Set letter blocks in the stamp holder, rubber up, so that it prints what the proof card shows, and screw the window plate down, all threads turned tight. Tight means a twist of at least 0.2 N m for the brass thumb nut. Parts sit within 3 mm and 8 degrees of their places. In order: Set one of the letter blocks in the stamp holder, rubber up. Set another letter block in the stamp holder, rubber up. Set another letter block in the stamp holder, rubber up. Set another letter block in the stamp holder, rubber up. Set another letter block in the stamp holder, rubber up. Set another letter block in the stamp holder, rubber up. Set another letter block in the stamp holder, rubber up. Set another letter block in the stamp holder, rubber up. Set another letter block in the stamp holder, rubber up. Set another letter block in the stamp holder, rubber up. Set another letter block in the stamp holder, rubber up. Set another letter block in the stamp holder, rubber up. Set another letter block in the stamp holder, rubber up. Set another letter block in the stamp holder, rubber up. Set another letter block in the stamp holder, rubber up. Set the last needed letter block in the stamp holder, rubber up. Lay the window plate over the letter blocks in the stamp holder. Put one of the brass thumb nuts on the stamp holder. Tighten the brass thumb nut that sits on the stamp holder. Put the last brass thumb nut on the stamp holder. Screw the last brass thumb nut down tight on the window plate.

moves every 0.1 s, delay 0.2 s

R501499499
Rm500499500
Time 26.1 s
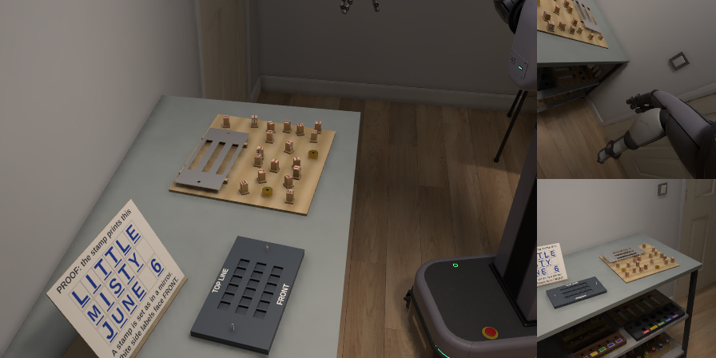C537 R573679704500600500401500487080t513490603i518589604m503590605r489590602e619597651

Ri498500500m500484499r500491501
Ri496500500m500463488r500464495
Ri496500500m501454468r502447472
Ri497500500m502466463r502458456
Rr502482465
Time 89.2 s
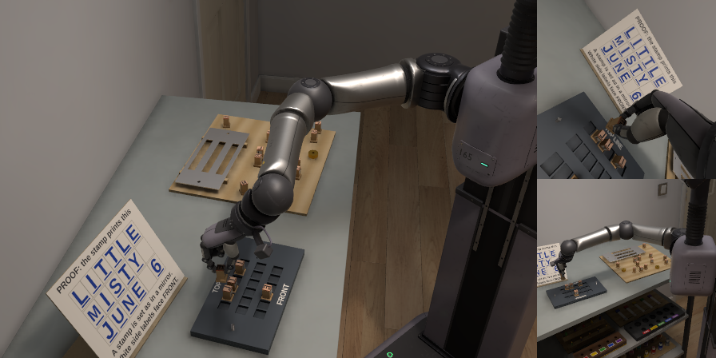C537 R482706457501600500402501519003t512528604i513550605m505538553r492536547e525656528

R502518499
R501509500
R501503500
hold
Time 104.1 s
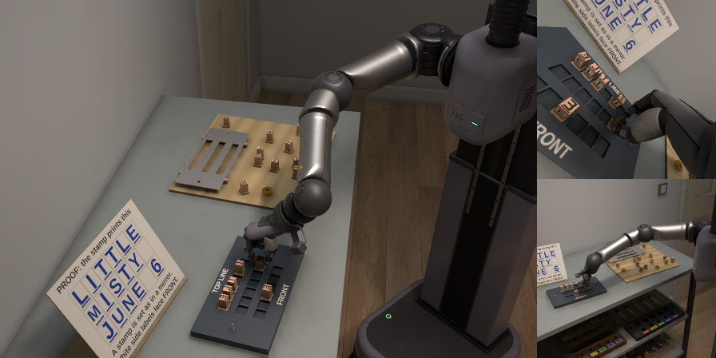C537 R499721481498600501405498530003t513527604i513550606m506538553r492536548e538662547

Rt500499500i500499500
Rt500498500i500501500
R501500500t500497500i500502500
Rt500497500i499504500
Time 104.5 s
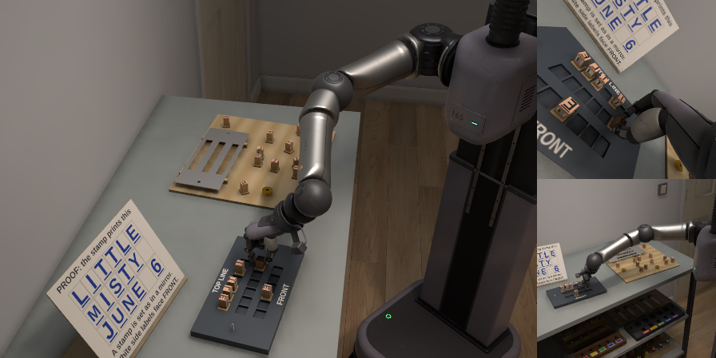C537 R499721481498600501405498530006t512525604i513551606m506538553r492536548e538662547

Rt500496500i499505500m500500502r500499502
Rt500498500m500499504r500499504
Ri500502499m500499503r500499505
Rm500499506r500499505
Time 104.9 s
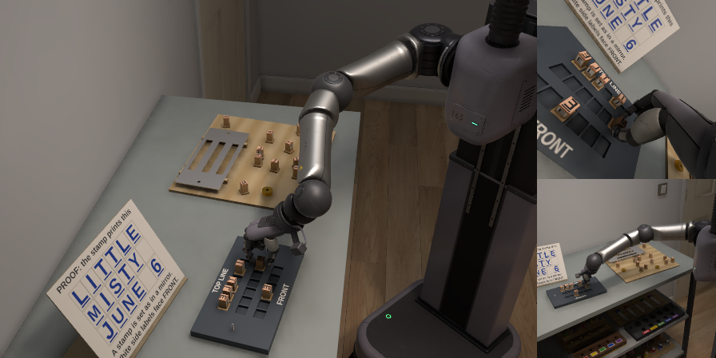C537 R499721481498600501405498530011t512522604i512555606m506537554r492535549e538662547

Rr500499504
R501493500
R502482501m500500502
R506475511500499500500e489490517
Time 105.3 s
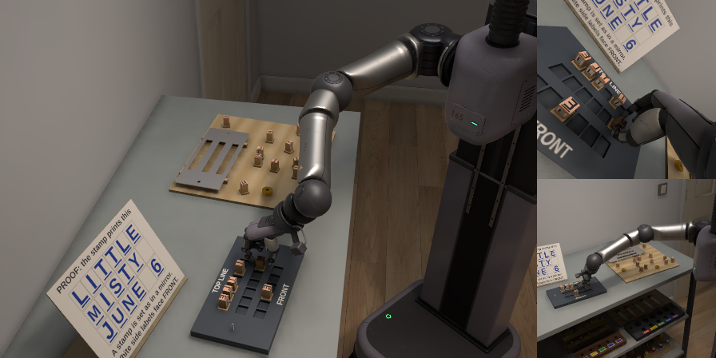C537 R499721481498600501405498530012t512522604i513556605m506536561r492534555e538662547

R514476530500497500500m499501501
R521483548500496499500
R526490560500495499500
R528496564500495499500e482495566
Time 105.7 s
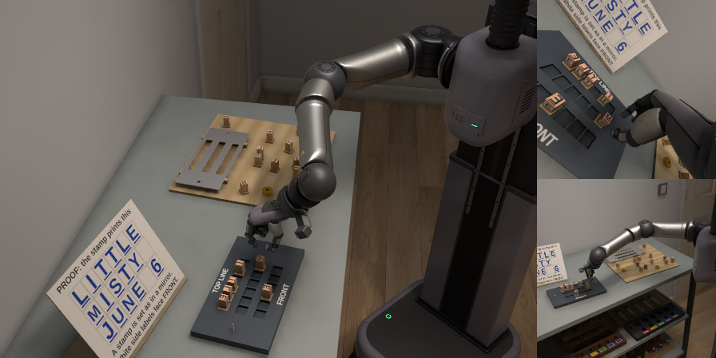C537 R502714487498600501404498528012t512522604i513557605m505536562r492534555e534659553

R530499565500495499500e488498566
R530499564500495499500e494499566
R529499564501495499500e499498563
R527500560501495499500e504499559
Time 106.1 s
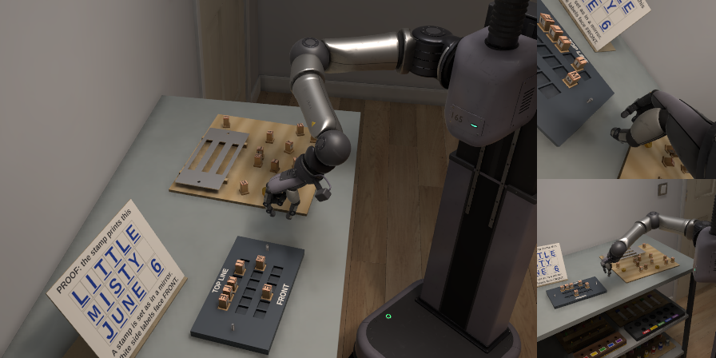C537 R512712509499600500402499521012t512522604i513557605m505537562r492534555e527656576

R524500553501496499500e507500554
R520500542501496499500e509502543
R515500530e507500532
R510500518e505499520
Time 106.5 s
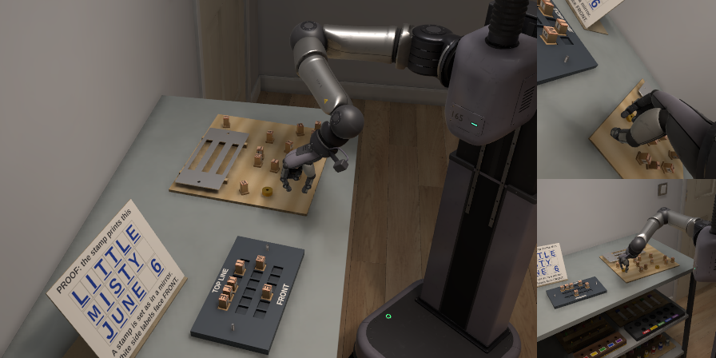C537 R521712532500600500401500515012t512522604i513557605m505537562r492534555e529656601

R505500509e503500510
R502500503500500500500
hold
hold
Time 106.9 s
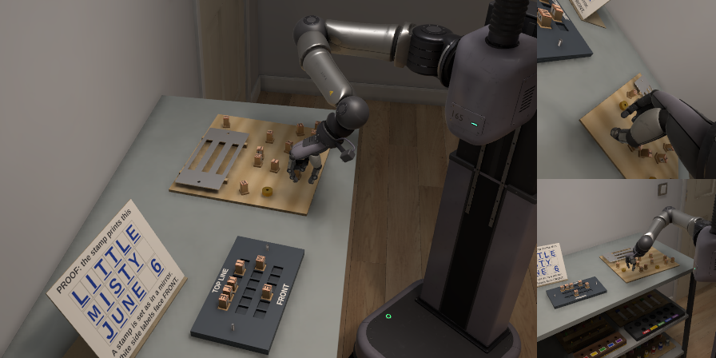C537 R524712537500600500401500514012t512522604i513557605m505537562r492534555e530656606

hold
hold
hold
R500500498
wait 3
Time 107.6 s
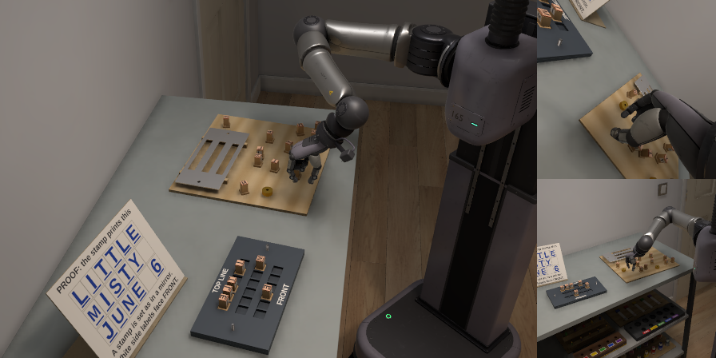C537 R523712537500600500401500514012t512522604i513557605m505537562r492534555e530656606

hold
B498498500
B491493500
B481485500
B472476500
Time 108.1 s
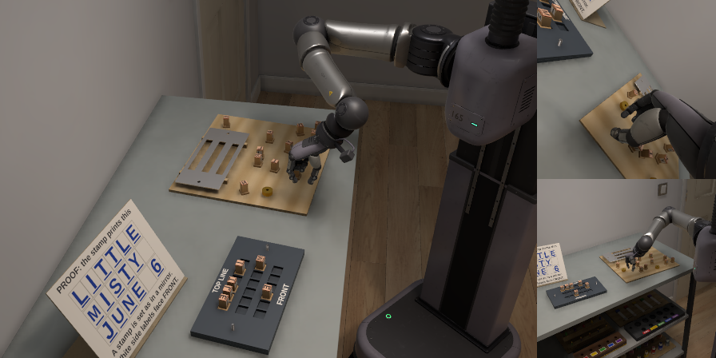C537 R523713537500600500401500514012t512522604i513557605m505537562r492534555e530656608

B464469500
B458465500
B454462500
B453460500
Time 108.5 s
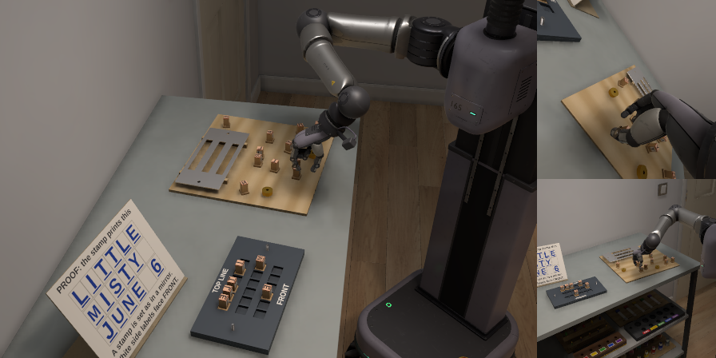C537 R526712551500600500401500514012t512522604i513557605m505537562r492534555e533656621

B453460501
B456463501
B460467500
B467472500
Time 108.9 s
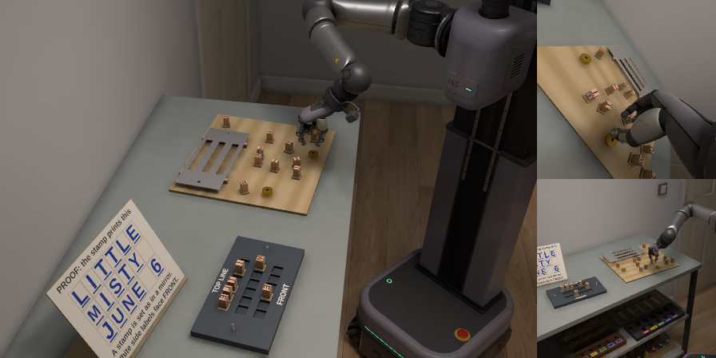C537 R530712578500600500401500514012t512522604i513557605m505537562r492534555e537656648

B474478500
B483486500
B493494500
hold
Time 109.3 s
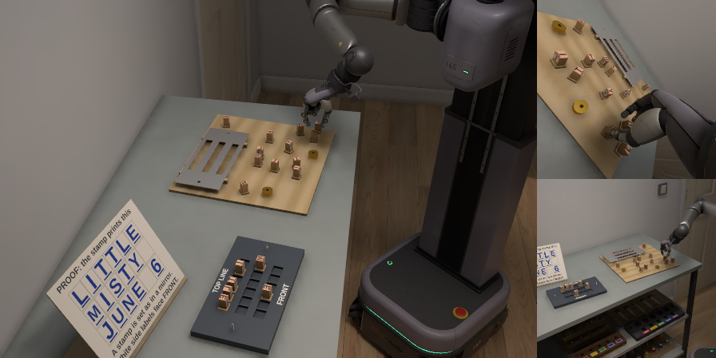C537 R534712599500600500401500514012t512522604i513557605m505537562r492534555e541656669

hold
R500500499
hold
hold
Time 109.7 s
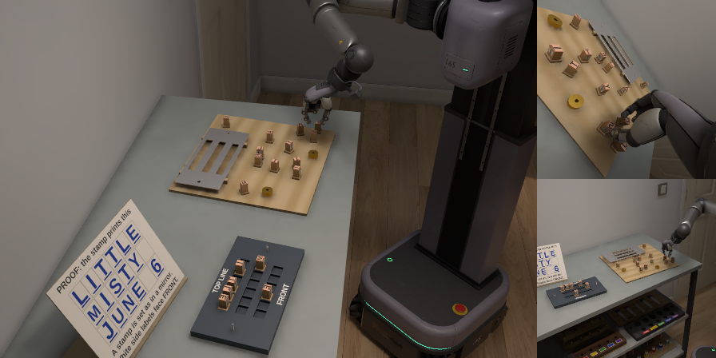C537 R534712599500600500401500514012t512522604i513557605m505537562r492534555e541656669

hold
hold
R500501500
R500504501
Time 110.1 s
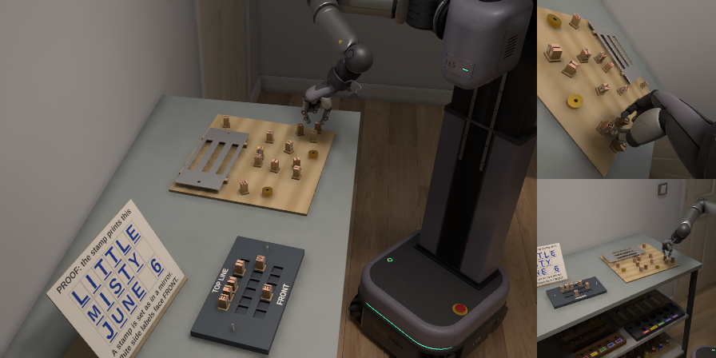C537 R534712600500600500401500514012t512522604i513557605m505537562r492534555e541656669

R500509501
R501513500
R501516500
R501517500
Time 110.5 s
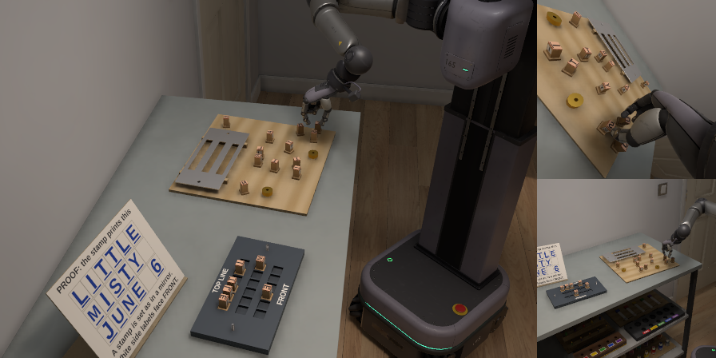C537 R534714600500600500401500514012t512522604i513557605m505537562r492534555e541656670

R501515500
R501510500
R501506499
R501502499
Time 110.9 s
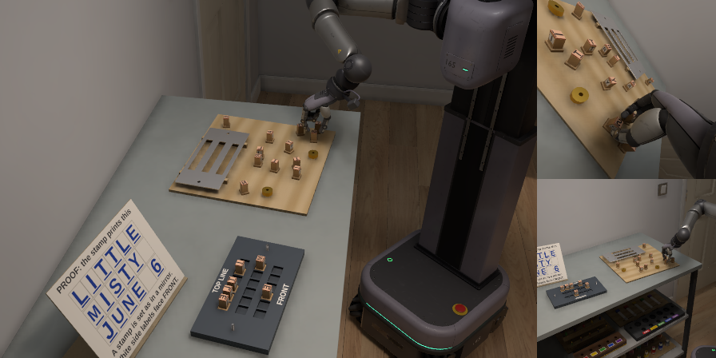C537 R534720600500600500401500514012t512522604i513557605m505537562r492534555e541658669

hold
hold
Rt500504500i500497500
Rt500505500i500496500
Rt500505500
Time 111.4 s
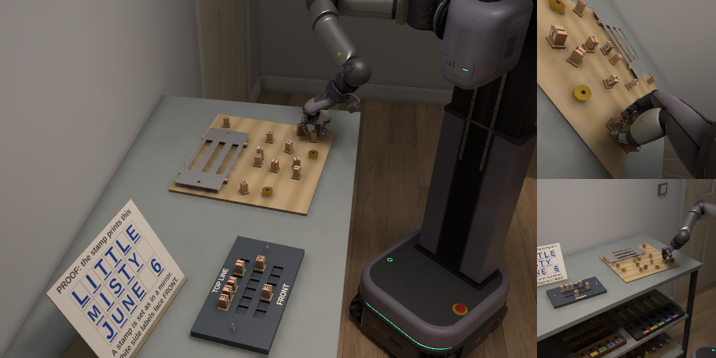C537 R534721600500600500401500514012t512522604i513557605m505537562r492534555e541659668

Rt500504500i500496500
Rt500504500i500496500
Rt501500500i500499500
Rt501505498i501495498
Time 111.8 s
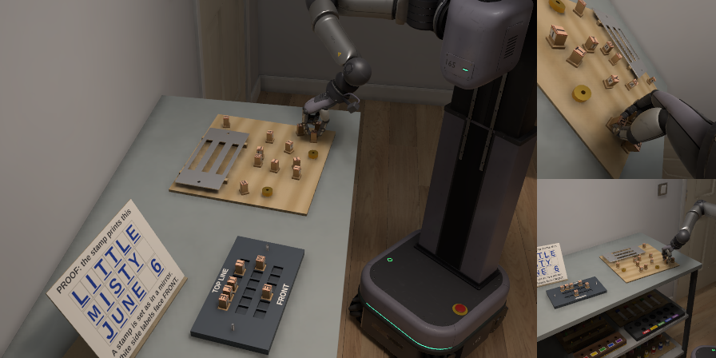C537 R534721600500600500401500514005t512527605i513553605m505537562r492534555e541659668

Rt501511496i502490496m500500497r500500498
R501498500t501514495i502487495
R501487500i502488496r500500497
R500475497m500500497
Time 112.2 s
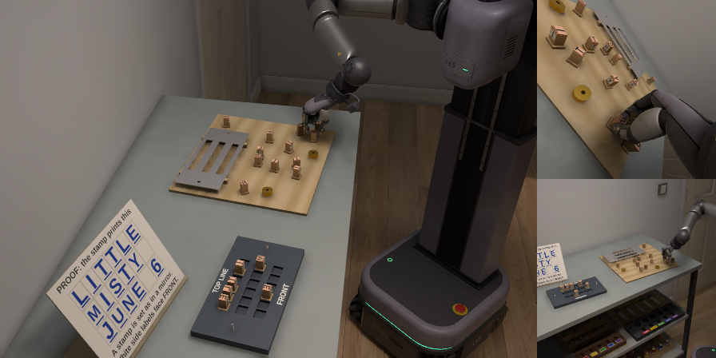C537 R534721600500600500401500514003t513528604i513551605m505537560r492534554e541659669

R493469482500501500500r500500498
R485471465500503500500m500500497r500500498e492491468
R478480448500504500500e490495452
R474490438500505500500m500500498r500500498e492498441
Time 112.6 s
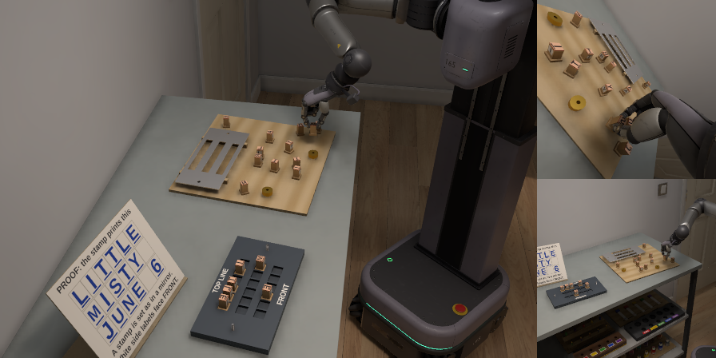C537 R532712595500600500401500515002t513529604i514551605m505537557r492534551e539655664

R473497434500505500500e496501436
R472499432500505500500m500500498r500501498e502500432
R472499433500505501500e507503432
R472500434500505501500e514503433
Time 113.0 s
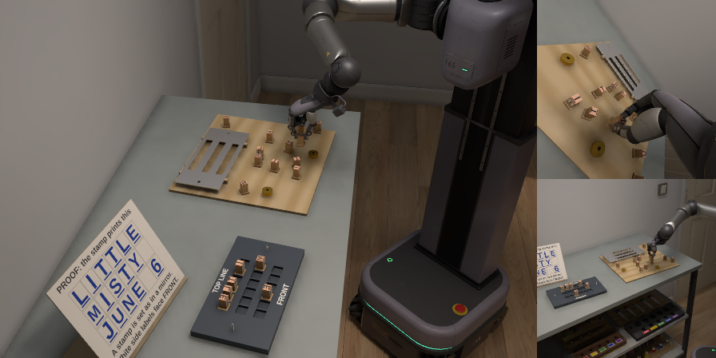C537 R523710575501600500402501520002t513529604i514551605m505537555r492534549e537655648

R475500440499504501500m500501499r500501499
R479499448499503501500
R484499461499503501500
R489499473
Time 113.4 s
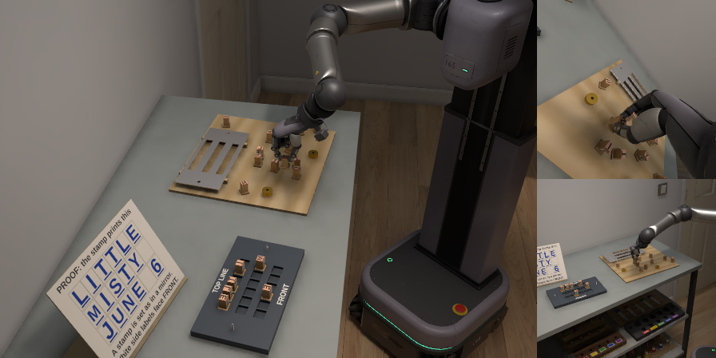C537 R513710553501600501404501526003t513529604i514551605m505538553r492535548e541656624

R494499486
hold
hold
hold
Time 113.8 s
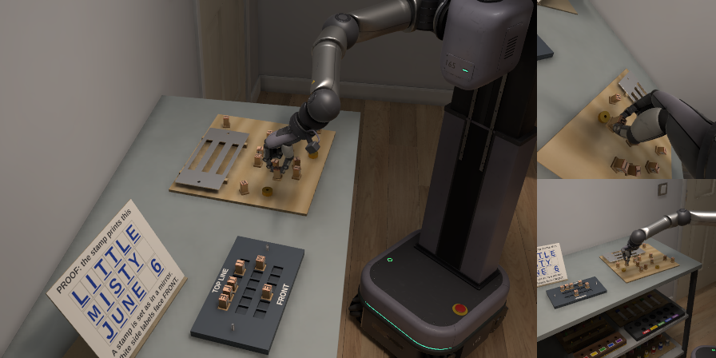C537 R509710543501600500404500528003t513529604i514551605m505538553r492536547e548656611

hold
B502502500
R501499500 B508507500
B517515500
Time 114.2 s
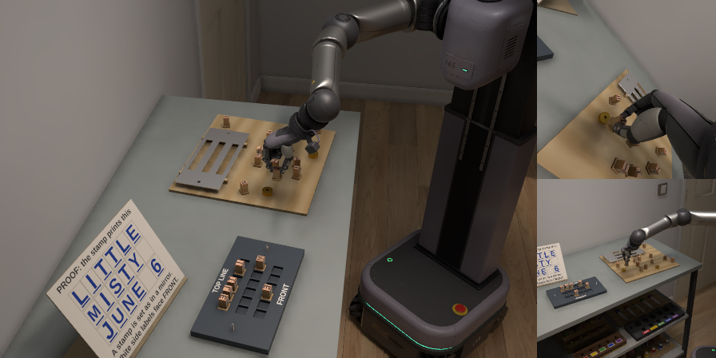C537 R509710543500600500404500528003t513529604i514551605m505538553r492536547e548656611

B526522500
B534529500
R500501497 B540534499
B544538499
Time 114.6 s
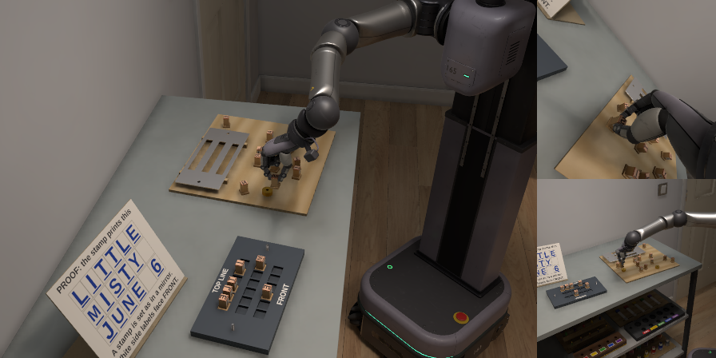C537 R507710532500600500404500528003t513529604i514551605m505538553r492536547e547656602

B547540500
B549542500
Rt502512496r500501499 B548541500
B546539499
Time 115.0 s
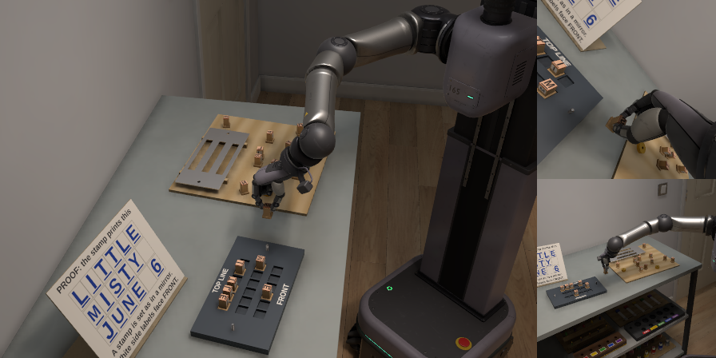C537 R503710506500600500404500528003t513529604i514551605m505538553r492536547e543656577

B542536499
B537532500
B530526500
B523520500
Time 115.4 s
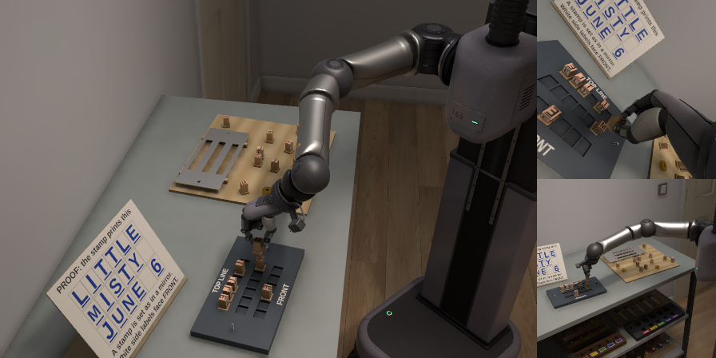C537 R498710481500600500404500529003t513529604i514551605m505538553r492536546e538656551

B514513500
hold
hold
hold
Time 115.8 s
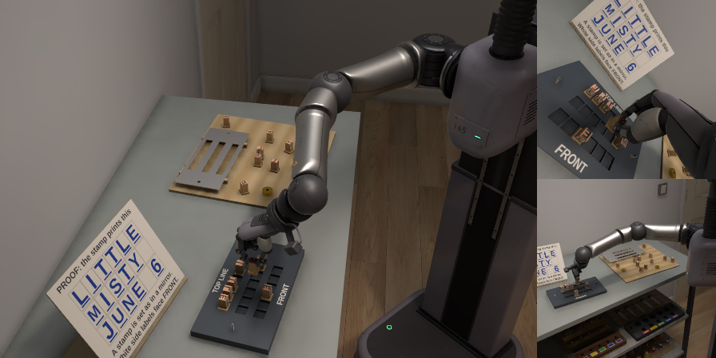C537 R497710469500600500404500529003t513529604i514551605m505538553r492537546e536656537

hold
hold
hold
hold
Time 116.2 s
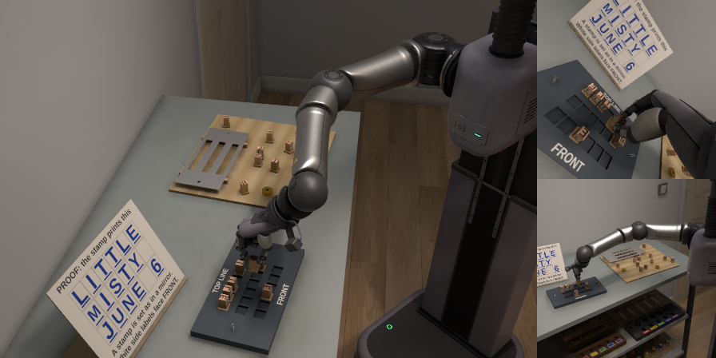C537 R497710470500600500404500529003t513529604i514551605m505538553r492537546e536656537

hold
R500500501
R500503501
R500507501
